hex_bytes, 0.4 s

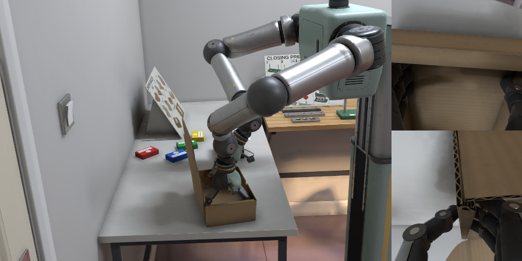R 27 736 1542, -59 80 -7, 17 3 -99, 5, tips 0 -4 144, 23 19 146, 0 19 146, -23 19 146. L 60 778 1354, 0 100 4, -99 0 -16, 122, tips 0 71 145, 23 -69 146, 0 -69 146, -23 -69 147. Base. Camera 1598, -2 34 94, 100 6 0

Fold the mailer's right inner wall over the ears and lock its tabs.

7C78197BF80A66F806FED80080D7FC8007F38058007F37FB8007E87FA80580080180080080000C8008008008008008008007F780E800800800800800800
